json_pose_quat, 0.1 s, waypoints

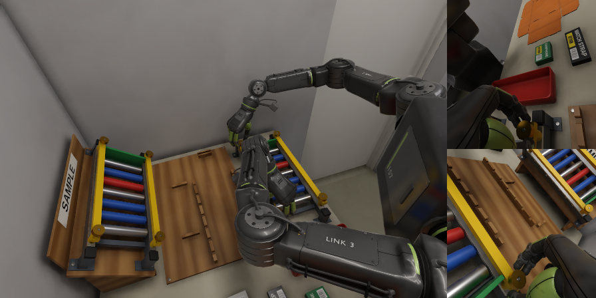R 532 -297 94, 0 0 -100, 52 86 0, 28, tips 15 25 124, 24 68 125, 7 68 125, -10 40 65, -22 40 59. L 340 -21 93, 0 0 -100, 91 -42 0, 20, tips 15 -30 124, 24 -64 125, 6 -64 125, -10 -43 56, -22 -41 51. Base. Camera 329 420 782, 26 -67 -70, -95 -31 -6
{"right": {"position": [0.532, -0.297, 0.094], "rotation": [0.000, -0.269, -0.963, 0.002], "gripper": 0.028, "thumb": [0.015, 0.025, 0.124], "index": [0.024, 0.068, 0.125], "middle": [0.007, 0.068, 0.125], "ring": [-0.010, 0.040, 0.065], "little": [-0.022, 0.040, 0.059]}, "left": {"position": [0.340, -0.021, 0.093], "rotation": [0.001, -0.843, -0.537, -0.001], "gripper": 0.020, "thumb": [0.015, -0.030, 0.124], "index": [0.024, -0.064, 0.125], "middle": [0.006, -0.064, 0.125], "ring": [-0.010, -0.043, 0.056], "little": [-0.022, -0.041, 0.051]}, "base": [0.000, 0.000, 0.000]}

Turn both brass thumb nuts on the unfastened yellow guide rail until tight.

{"right": {"position": [0.532, -0.296, 0.095], "rotation": [0.001, -0.175, -0.984, 0.002], "index": [0.024, 0.067, 0.125], "ring": [-0.010, 0.040, 0.066], "little": [-0.021, 0.040, 0.059]}, "left": {"position": [0.341, -0.021, 0.094], "rotation": [-0.001, -0.845, -0.535, -0.001], "gripper": 0.005, "thumb": [0.013, -0.042, 0.120], "index": [0.023, -0.055, 0.123], "middle": [0.006, -0.057, 0.122], "ring": [-0.010, -0.044, 0.055], "little": [-0.021, -0.041, 0.051]}}
